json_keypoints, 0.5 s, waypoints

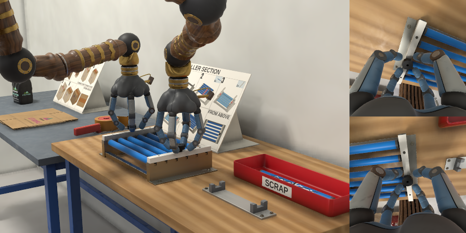R 592 1 98, 0 0 -100, -78 -62 0, 48, tips 0 -34 179, 33 0 178, 0 34 179, -33 0 179. L 591 315 98, 0 0 -100, 90 -43 0, 48, tips 0 34 179, 33 0 179, 0 -34 179, -33 0 179. Base. Camera -309 -1431 582, 51 83 -23, 85 -53 -2
{"right": {"points": [592.2, 0.7, 217.6, 618.7, 22.2, 97.7, 565.7, -20.1, 97.6], "thumb": [0.0, -33.7, 179.1], "index": [33.0, -0.3, 178.5], "middle": [-0.1, 33.7, 178.9], "ring": [-33.2, 0.3, 178.6]}, "left": {"points": [591.4, 315.1, 218.2, 621.8, 300.2, 98.2, 560.8, 329.7, 98.2], "thumb": [0.0, 33.8, 179.0], "index": [33.0, 0.0, 178.7], "middle": [0.0, -33.6, 178.7], "ring": [-33.2, 0.2, 178.5]}, "base": [0.0, 0.0, 0.000]}

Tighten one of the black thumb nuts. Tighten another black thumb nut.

{"right": {"points": [593.1, 0.7, 217.9, 610.9, 15.2, 98.0, 574.8, -13.0, 97.9], "thumb": [0.0, -24.3, 177.3], "index": [24.4, -0.3, 176.8], "middle": [-0.2, 24.4, 177.2], "ring": [-24.5, 0.3, 177.0]}, "left": {"points": [591.6, 314.9, 217.4, 612.6, 304.0, 97.3, 570.1, 325.4, 97.4], "thumb": [0.0, 25.3, 177.2], "index": [24.3, 0.0, 177.1], "middle": [0.0, -25.8, 177.0], "ring": [-25.6, 0.2, 176.8]}, "base": [0.1, -0.2, 0.000]}
